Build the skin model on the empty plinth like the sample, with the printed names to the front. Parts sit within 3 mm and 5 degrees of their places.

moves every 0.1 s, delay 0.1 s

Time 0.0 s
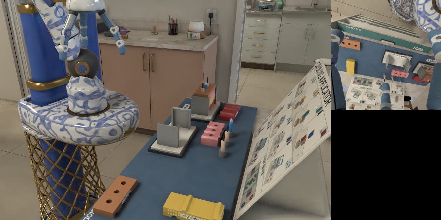C524 R450535440499600500560501580142t500418647i571541647m429541647e398487500

hold
B500496500
B500487500
B501476500
B502466500
B502458500
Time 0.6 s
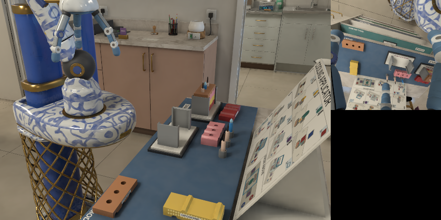C524 R446535434499600500560501580142t500418647i571541647m429541647e395487496

B501454500
B501454501
B502459501
B502467500
B501476500
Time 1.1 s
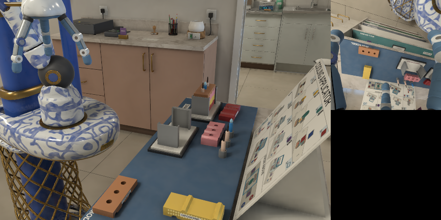C524 R433535415499600500560501580142t500418647i571541647m429541647e382487477

B500488500
hold
hold
hold
hold
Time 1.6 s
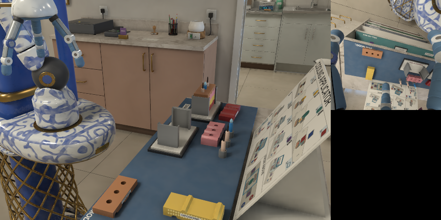C524 R431535412499600500560501580142t500418647i571541647m429541647e378487471

hold
R506500504500502500500t500501500i499500500m501500500
R514500509500504500500t500507500i494497500m506497500
R525500517500508500500t500512500i490494500m510494500
R535501524500511500500t500511500i490494500m509494500
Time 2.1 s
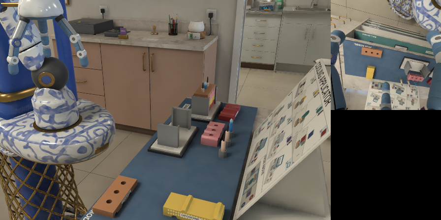C524 R435535414499600500563501577139t500422647i567539647m433539647e379486472

R544501530500514500500t500509499i491495499m509495499
R549501534501515500500t500506500i491495500m509495500
R552501536501516500500t500505500i491494500m509495500
R552501536501516499500t500505500i490494500m510494500
R552501535500516499500t500507500i490494500m510494500
